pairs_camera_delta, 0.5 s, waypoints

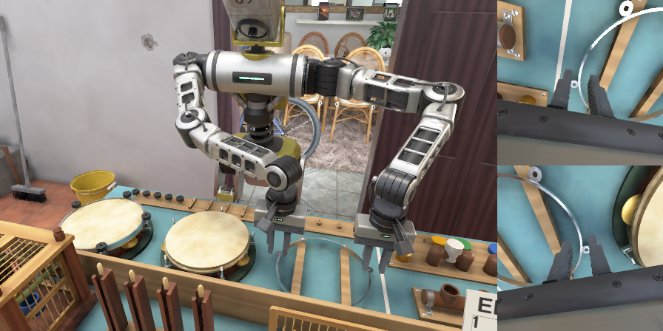R 70 198 735, 0 87 49, -97 -12 21, 24. L 280 224 691, 0 88 48, -97 -12 21, 24. Base. Camera 1398, 0 -88 -48

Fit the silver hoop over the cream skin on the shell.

R: position x=+1 y=+29 z=+16 rotation rx=+0.0 ry=+0.1 rz=-0.1 | L: position x=-1 y=+27 z=+16 | base forward=+0 left=+0 turn_left=+0.0
